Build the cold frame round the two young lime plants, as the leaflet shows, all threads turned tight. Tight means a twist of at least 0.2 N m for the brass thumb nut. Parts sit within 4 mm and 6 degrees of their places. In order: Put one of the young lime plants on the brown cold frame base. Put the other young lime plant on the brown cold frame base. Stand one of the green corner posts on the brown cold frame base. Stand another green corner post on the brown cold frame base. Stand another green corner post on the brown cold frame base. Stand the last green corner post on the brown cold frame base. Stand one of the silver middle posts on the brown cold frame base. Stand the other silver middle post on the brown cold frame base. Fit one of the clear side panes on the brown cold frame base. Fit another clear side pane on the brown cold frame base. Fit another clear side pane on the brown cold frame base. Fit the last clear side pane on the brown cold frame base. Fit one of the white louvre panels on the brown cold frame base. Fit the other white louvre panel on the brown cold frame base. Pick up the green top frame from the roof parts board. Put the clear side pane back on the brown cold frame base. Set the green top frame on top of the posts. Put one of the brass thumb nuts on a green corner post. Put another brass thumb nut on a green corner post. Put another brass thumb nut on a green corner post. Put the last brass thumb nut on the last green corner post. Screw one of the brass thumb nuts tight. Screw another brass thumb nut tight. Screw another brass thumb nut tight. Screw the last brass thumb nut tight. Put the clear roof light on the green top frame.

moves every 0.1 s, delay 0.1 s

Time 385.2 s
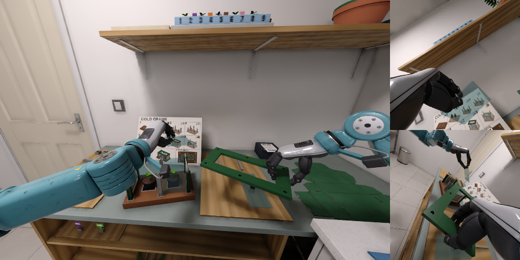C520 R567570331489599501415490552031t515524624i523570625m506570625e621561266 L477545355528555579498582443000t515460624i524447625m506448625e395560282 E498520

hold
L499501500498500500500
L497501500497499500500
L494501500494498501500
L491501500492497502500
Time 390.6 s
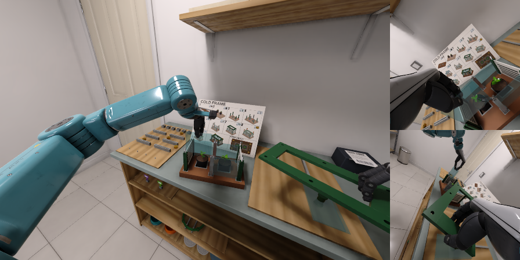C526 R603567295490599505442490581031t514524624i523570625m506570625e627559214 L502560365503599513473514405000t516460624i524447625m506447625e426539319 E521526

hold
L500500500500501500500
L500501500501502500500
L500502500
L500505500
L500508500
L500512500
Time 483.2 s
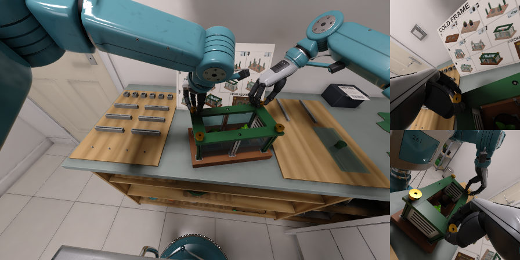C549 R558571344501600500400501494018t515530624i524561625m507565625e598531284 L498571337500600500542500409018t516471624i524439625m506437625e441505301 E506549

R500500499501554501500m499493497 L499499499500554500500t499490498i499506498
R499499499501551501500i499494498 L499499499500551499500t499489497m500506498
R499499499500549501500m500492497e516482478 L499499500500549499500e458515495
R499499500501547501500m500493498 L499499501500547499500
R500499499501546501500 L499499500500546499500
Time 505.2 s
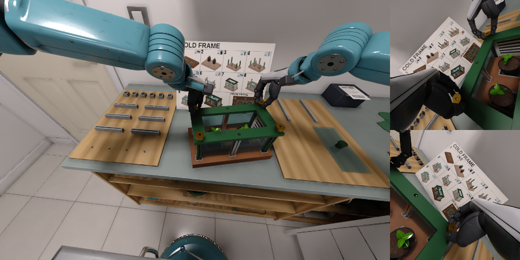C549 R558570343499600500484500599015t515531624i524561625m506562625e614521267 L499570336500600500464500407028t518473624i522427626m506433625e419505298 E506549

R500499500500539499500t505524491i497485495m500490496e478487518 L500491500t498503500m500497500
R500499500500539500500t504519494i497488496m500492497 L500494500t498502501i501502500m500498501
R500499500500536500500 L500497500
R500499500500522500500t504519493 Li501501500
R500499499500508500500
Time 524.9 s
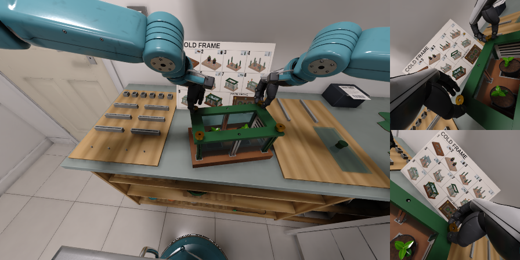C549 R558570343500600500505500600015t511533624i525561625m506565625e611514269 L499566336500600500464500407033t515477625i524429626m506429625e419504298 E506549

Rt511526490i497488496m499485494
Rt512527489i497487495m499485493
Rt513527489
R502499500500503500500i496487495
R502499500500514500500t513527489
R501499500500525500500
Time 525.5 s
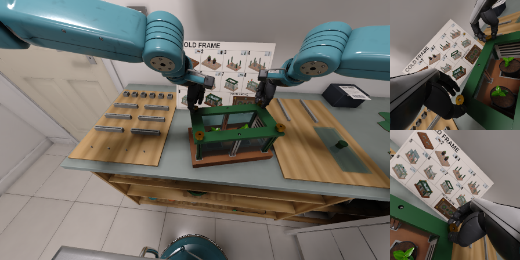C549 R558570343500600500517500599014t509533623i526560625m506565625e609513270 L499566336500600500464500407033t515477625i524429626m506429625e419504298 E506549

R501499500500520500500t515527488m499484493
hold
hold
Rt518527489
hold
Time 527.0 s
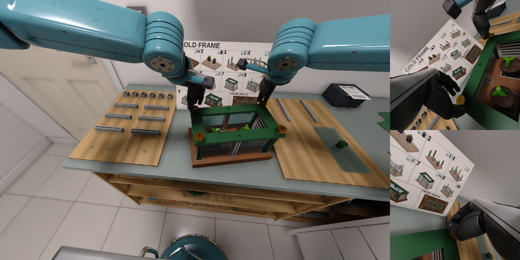C549 R558569344500600501561499579000t526551618i522556625m507558624e599510277 L498566336500600500464500407033t515477625i524429626m506429625e419504297 E506549

hold
R500500499500500500500t493512495i498485494m498489495
Rt493512494
Rm499489495
Ri497485494
Rt496510493
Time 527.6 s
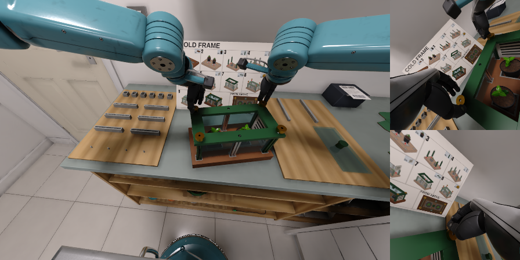C549 R559569344501600502562498579000t525551619i523557626m506555623e599510277 L498566336500600500464500407033t515477625i524429626m506429625e419504297 E506549

R497500497t495506495i498489496m499493496
R496502494498498501500t492491501i500500499m500502499
Rt491475505i502512502m500512502
R497502494t491471506i502514502m500513502
Rt490465507i502511501m500511502
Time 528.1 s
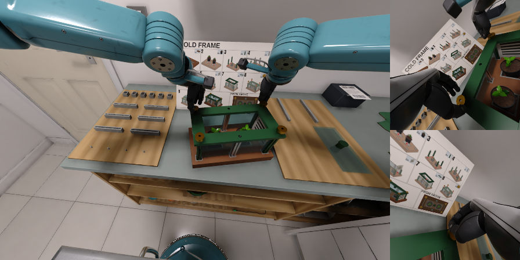C549 R559569344500600501561499579000t523551616i522561626m507559624e599510277 L498566336500600500464500407033t515477625i524429626m506429625e419504297 E506549

Rt490466507i501504500
Rt489472505i501500499m500501500
Rt497495501i500499499
R499499500t502507500
R499496500i500501500m500502500
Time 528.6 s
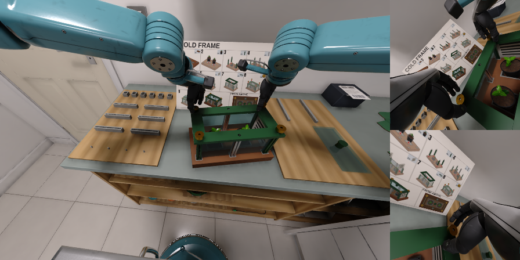C549 R558570343500600500560500580040t512514624i524570626m507569625e599510277 L498566336500600500464500407033t515477625i524429626m506429625e419504298 E506549

R500492500i500501500
R500490500
R500492500
Rt500502500i500500499
hold
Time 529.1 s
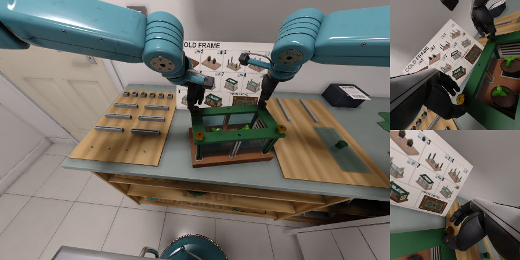C549 R558566343500600500560500580035t515521624i524571626m507571625e599509276 L498566336500600500464500407033t515477625i524429626m506429625e419504298 E506549

hold
R500493498500498500500 L500491499
R501487493500496500500 L501483496500499500500
R502487482500491500500 L502482488500494500500
R503492471500485500500 L503488479500487500500
R505495467500482500500e529500472 L503495472500483500500
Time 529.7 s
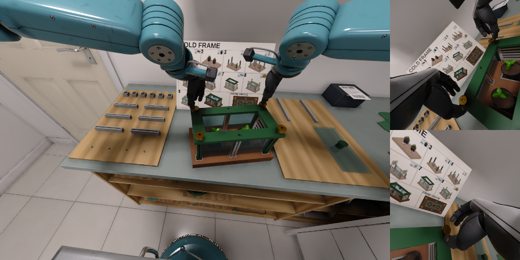C549 R558562339500600500555500584033t515523624i524571625m507571625e603507273 L499561334500600500467500406033t515477625i524429626m506429625e419501296 E506549

R505497466500481500500e528502471 L504500468500481500500e520482493
R504498464499481500500e527505470 L504502465500481501500e525481493
R504498463499482500500 L505502464500482501500e527483493
R504500466499482500500 L505503464499481500500e528486493
R504504471500483500500 L504506468499481500500
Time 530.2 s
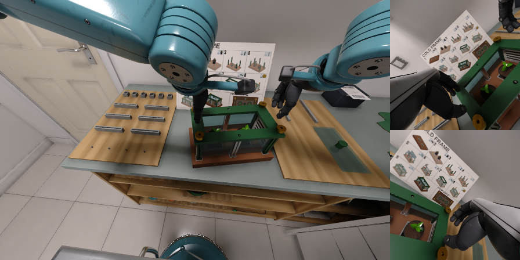C549 R560561321500600501524499597033t515523624i524571625m507571625e617510258 L501561317500600501499501400033t515477625i524429626m506429625e430493293 E506549

R503508480500487500500 L502508477500485501500
R502510489499493500500 L501509487500490501500
R500508496 L500506495499495500500
L500503499
L500500500500500500500
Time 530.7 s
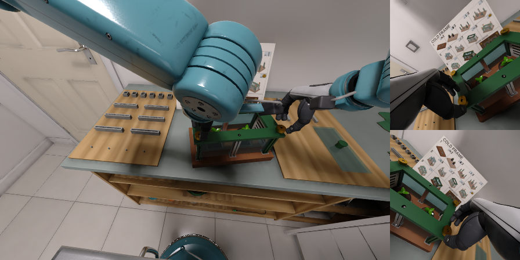C549 R562564312500600500505500600033t515523624i524571625m507571625e624515249 L502564307500600500522500403033t515477625i524429626m506429625e440490291 E506549

hold
hold
Le499505504
L501500500e497515512
Le496525518
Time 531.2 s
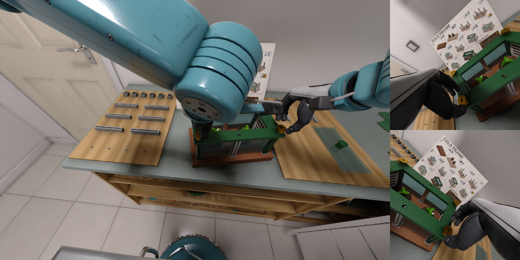C549 R562564312500600500505500600033t515523624i524571625m507571625e624515249 L502564307500600500522500403033t515477625i524429626m506429625e440490292 E506549

Le496528519
Le498530518
Le499523513
hold
hold
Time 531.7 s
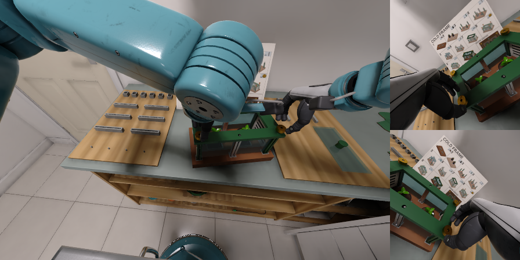C549 R562564312500600500505500600033t515523624i524571625m507571625e624515249 L502564306500600500522500403033t515477625i524429626m506429625e438504300 E506549

hold
R500503500t500501500i500499500m500499500 L500504500i500501500m500501500
R500507500500498500500t501505499i500497499m499497499 L500507501
R500508501500491500500t500501500i500499500m500499500 L500509500500499500500
R500507501500483500500t500499500 L500508500500498500500
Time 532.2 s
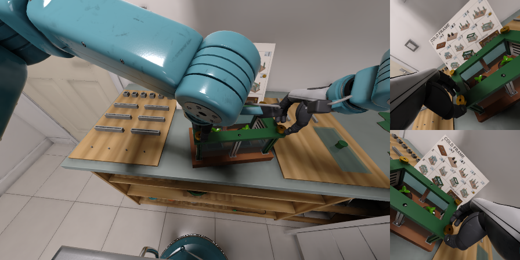C549 R562566312500600500503500600029t515525624i524569625m506569625e624516249 L502566307500600500522500403032t515477625i524430626m506430625e439505301 E506549

R501505500500470500500t500498501 L500505500500498500500
R501502500500458500500m500501500 L500501500500498500500
R501500500500453501500 L500500500500498500500
R501500501500453501500e503508496 L500500500500498500500
R500500501501453500500 L500500500500498500500
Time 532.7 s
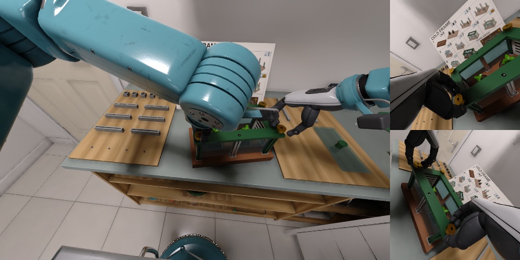C549 R562568312500600499442501581032t515524624i524570625m507570625e628523243 L502568307500600500526500403032t515477625i524430626m506430625e440506301 E506549

R500500501501452500500 L500500500500498500500
R500500500500450500500 L500500500500498500500
R500500500500449500500t500501500m500499500e485500532 L500500500500498500500t500499500i500501500m500501500e502494497
R499501501500448500500t500503500i500499500 L500501500500497500500t500497499i500502499e502493497
R499501501500448500500t500507499i500497500m500497499 L500501500t500493499i499504499m500503499
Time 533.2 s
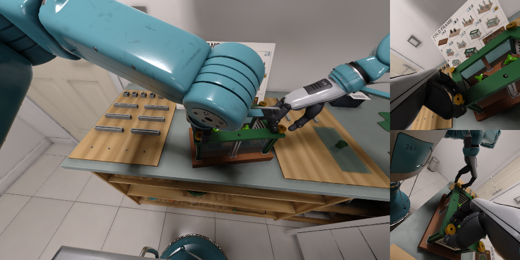C549 R562568312500600500400500506031t515524624i524570625m507570625e625525253 L502568307500600500530500404031t516477625i524431626m506430625e441505301 E506549

R499502500500449500500t500505500i500496500m500495500 L500502500499498500500t500495500i500505500m500505500
R500502500500449499500t500504500i500496500e471499537 L500502501499498500500i500503500m500505500
R500503500500456499500t500498500i500496500m500496500 L500502500500497500500t499498500i500503500m500504500
R499503500500468499500i500495500m500501500 L500503500t499501500i500504500m500499500
R500503500t500501500i500501500m499500500 L500502500500501500500m500499500
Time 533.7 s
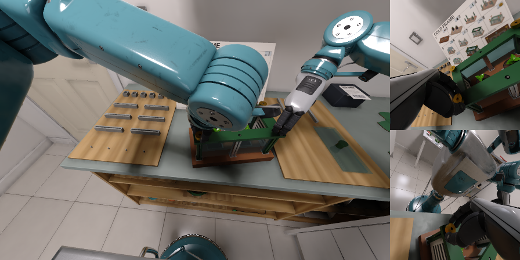C549 R562568312499600499430499428022t515528624i524565625m507565625e612525271 L502568307500600500534500406021t515472624i524436625m506435625e442504301 E506549

R501502500501500499500t500508498i500499499m500498499 L500501500500507500500t500501500i500504500
R501501500501519499500t501512498i499497499m500495499e512497487 L500500500500521500500t500496499i500500499m500503499
R500500499500539499500t500506499i499498499m500497499 L500500499500538500500t501492498i499501499m500505498
R500500499500551500500t501506499i499497499m500496499 L499500499500550499500t501493499m500503499e450510500
R501500500500554500500t502507498 L499500499500554499500t500494499i499502500m500503499
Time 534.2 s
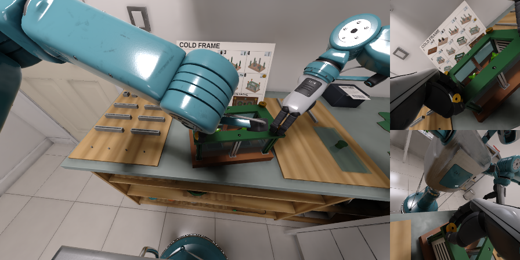C549 R562569312501600500413501451019t514530624i523564625m506565625e614525269 L502569307499600500496500400018t516470624i523438625m506436625e435506301 E506549

R501500500500555501500t502509497i500496499m500495498e526498459 L499500500500555499500t499493498i500504499m500504499
R500500500500555501500t502510497i500495499 L499500500500555499500t499492498m500505499
R500500499500553501500t502511497m500494498 L499499501500552499500t499491497i500505498m500505498e461522493
R500499499501549501500t502512497i499494499 L499499501500548499500t499489497m500506498
R500499499501546501500m499493498 L500500501500546499500t499488497i499505499
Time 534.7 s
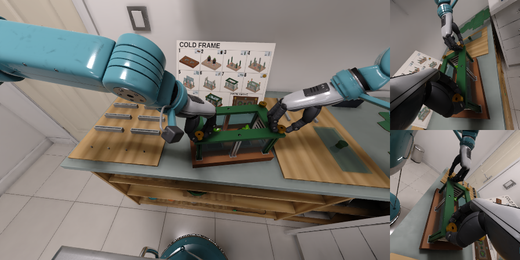C549 R562569312501600499407501537018t515531624i524564625m506564625e627525249 L502569306499600500420499440017t516470624i524439625m506436625e409516299 E506549

R499500499500545501500 L501499501500545499500m499507498e497527505
R499500500500545501500 L500499502500545499500i499506499
R500500500500547500500 L500500502500547500500
R500500500500549500500e490480515 L500500501500549500500
R499500500500551500500 L500500501500551500500
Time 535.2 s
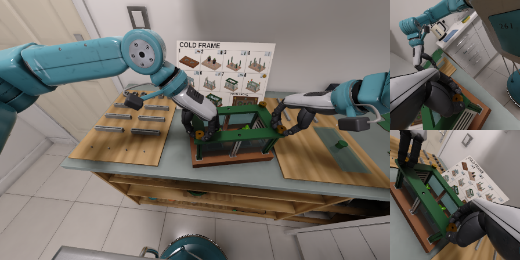C549 R562569312500600500473500596017t515531624i524563625m506563625e628522244 L502569307500600500404500527017t516470624i524439625m506437625e409529302 E506549

R499500500500553500500 L501500501501553500500
R499500500500554500500 L501500501501554500500t498487496i499505498
R500500501500555500500m500495498e461474543 L502500500500554500500t498488496e549498508
R500500500500544499500t501506499i499497499m500497499 L502500500500544500500t499494498i500502499m500503499
R500500500500527499500t500499500i500501500m500501500 L502500500501527501500t500501500i500500501m500499500
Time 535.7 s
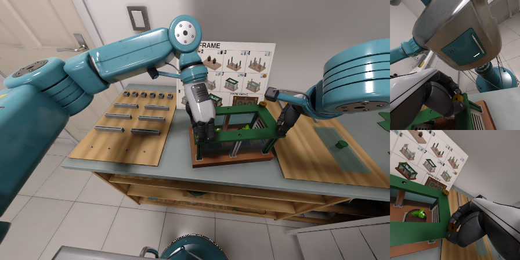C549 R562569312499600500555500583017t515531624i524563625m506563625e615509261 L502569307501600499458501591017t516470624i524439625m506437625e430535308 E506549

R500500499499513500500 L502500500501513501500i500499500
Rt500499500i500502500m500502500 L501500500t499501500i500499500m500498500
Rt500498500i500502500m500502500 Lt499502500i500498500m500497500
R500500500t500497500i500503500m500503500 Lt499503500i500497500m500496500
Rt500495500i500504500m500504500 Lt498505500i499492500m500495500
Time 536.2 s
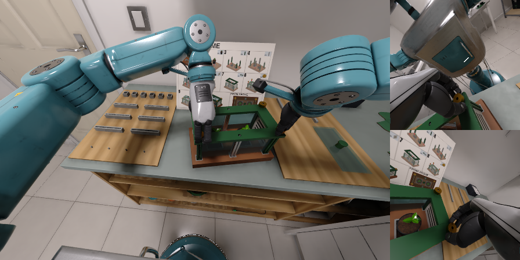C549 R561569312500600500575500566023t514528624i524567625m506566625e609507267 L502569307501600499482501598023t517473624i524436625m506434625e437535308 E506549

Rt501496500 Li500494500
Rm501502500 Lt499502500
R500499500500498500500 L500499500500498500500t499500500i500499500m501499500
R500497500500491500500t500499500 L500497500500491500500
R500495499500481500500i499500500 L499495500500481500500e482495499
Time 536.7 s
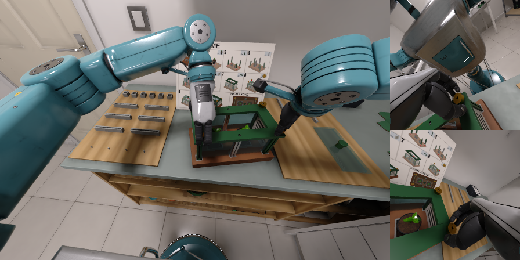C549 R561569312500600500573500568031t515524624i524570625m506570625e609507267 L502569307500600500480500598032t516477624i524430625m506430625e437534308 E506549

R500496499500467500500 L499496499500467500500e468495497
R500498499500455500500e533518465 L499498499500455500500e458496494
R501500500500449500500 L499499500500449500500
R501500500500448500500 L499499500500448500500
R501500500500449500500e522524466 L500500500499449499500e462484485
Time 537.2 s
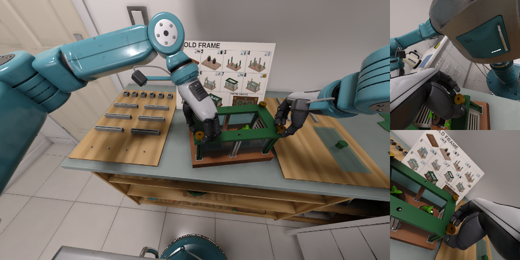C549 R561568311500600499520501598032t515524624i523570625m507570625e622514253 L502568307499600501427499568032t515477624i524430625m507430625e420532306 E506549

R501500500500450501500 L500500500499450499500
R501500501501452501500 L500500499500452499500
R501500501501454501500 L500500499500454499500
R501500501500455500500 L500500499500455500500
R500500501500455500500e495501514 L501500499499455500500
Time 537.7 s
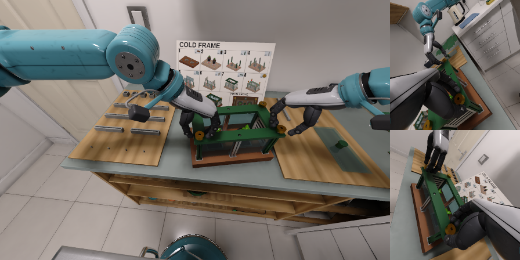C549 R562568312500600500436500577032t515524624i523570625m507570625e629523243 L501568307499600501401500486032t515477624i524430625m507430625e406521299 E506549

R500501501500453500500 L501500499499453500500
R500500501500450500500 L501500500500450499500
R500501500500448500500t500501500i500499500 L501500500500449499500t500498500i500501500m500501500e539474503
R499501500500448500500t500506499i500497499m500497499 L501501501500448500500t500493499i500503499m500503499
R499502500500448500500t500504500i500496500m500496500e473498541 L500501501500447501500t500496500i500505500m500504500
